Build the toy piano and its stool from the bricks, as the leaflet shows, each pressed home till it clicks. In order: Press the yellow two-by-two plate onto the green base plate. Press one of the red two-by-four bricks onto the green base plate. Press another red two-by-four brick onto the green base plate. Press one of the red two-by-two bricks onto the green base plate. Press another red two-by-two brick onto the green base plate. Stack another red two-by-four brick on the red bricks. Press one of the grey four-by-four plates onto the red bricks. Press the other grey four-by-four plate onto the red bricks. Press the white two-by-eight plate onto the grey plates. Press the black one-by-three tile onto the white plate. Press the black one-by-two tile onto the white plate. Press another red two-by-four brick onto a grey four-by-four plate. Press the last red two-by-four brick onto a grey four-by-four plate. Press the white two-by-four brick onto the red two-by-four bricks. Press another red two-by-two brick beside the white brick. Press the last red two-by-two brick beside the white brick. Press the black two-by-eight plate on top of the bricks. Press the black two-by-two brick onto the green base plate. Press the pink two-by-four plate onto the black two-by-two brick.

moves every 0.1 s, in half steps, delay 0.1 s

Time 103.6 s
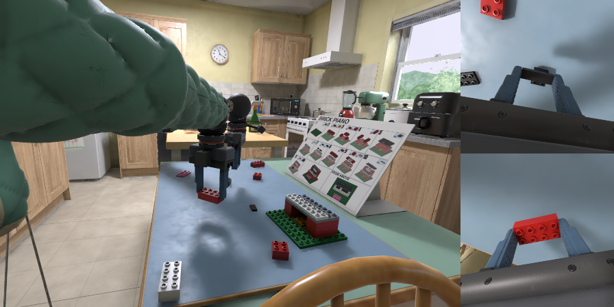C513 R487561386500600500584500446062e460492265 L508559446500600500480500402047e417526534

R484496426500536500500 L550490416499484498500
R484496426500538500500 L551488413499482498500
R483496424500538500500e477496438 L551488413502482499500e586510425
R483494424498538501500 L551490413502484499500e578506427
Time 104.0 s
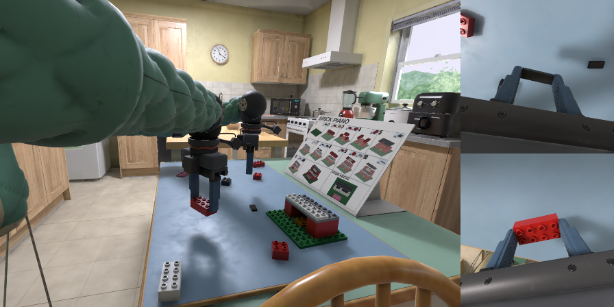C513 R485561371500600501566500425062e455492251 L518557429500600500492500400047e434529522

R484494426498538501500 L551490413500484500500
R486496429500538500500 L550490416499484498500
R486498435500536500500 L550490416499484498500e568500420
R488496448500532500500 L551488413499482498500e566476421
